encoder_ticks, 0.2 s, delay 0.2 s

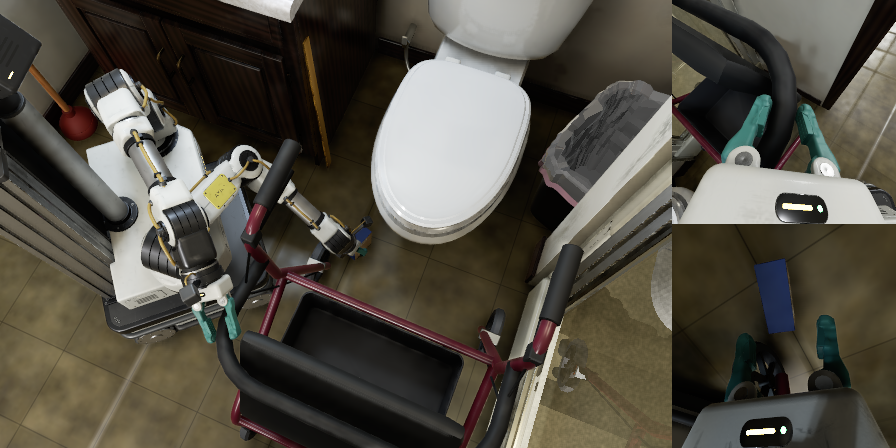R joints -51 102 -51 95 -48 -55 -102, 469 -139 126, 28 18 -94, 55 -83 0, 68. L joints -84 23 -7 68 -156 -34 -49, 143 -426 742, -1 -84 -54, -91 23 -34, 27. Torso joints 130. Camera 298 -684 1687, 9 37 -93, 94 -33 -4
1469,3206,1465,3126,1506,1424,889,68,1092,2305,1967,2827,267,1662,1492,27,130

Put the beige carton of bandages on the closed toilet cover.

1471,3218,1475,3115,1560,1427,854,68,1090,2305,1966,2828,266,1665,1495,0,130
